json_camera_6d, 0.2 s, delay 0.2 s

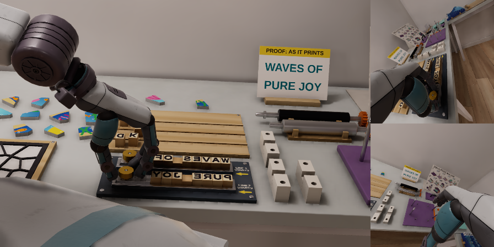R 376 -106 675, -5 89 45, 37 -40 84, 119, tips 21 -14 152, 30 130 154, 6 130 155. L -105 77 868, -4 89 45, -89 17 -42, 26, tips 23 -33 153, 35 -81 155, 8 -78 153. Camera 502, 5 -89 -45
{"right": {"position": [0.376, -0.106, 0.675], "rotation": [-0.926, -0.207, 0.315, 0.374, -0.397, 0.838], "gripper": 0.119, "thumb": [0.021, -0.014, 0.152], "index": [0.030, 0.130, 0.154], "middle": [0.006, 0.130, 0.155]}, "left": {"position": [-0.105, 0.077, 0.868], "rotation": [0.454, 0.421, -0.785, -0.890, 0.172, -0.422], "gripper": 0.026, "thumb": [0.023, -0.033, 0.153], "index": [0.035, -0.081, 0.155], "middle": [0.008, -0.078, 0.153]}}

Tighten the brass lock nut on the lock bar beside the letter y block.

{"right": {"position": [0.376, -0.106, 0.675], "rotation": [-0.926, -0.207, 0.315, 0.374, -0.398, 0.838], "gripper": 0.119, "thumb": [0.021, -0.014, 0.152], "index": [0.030, 0.130, 0.154], "middle": [0.006, 0.130, 0.155]}, "left": {"position": [-0.105, 0.069, 0.864], "rotation": [0.457, 0.420, -0.784, -0.888, 0.169, -0.427], "gripper": 0.036, "thumb": [0.021, -0.029, 0.153], "index": [0.034, -0.087, 0.154], "middle": [0.009, -0.087, 0.154]}}
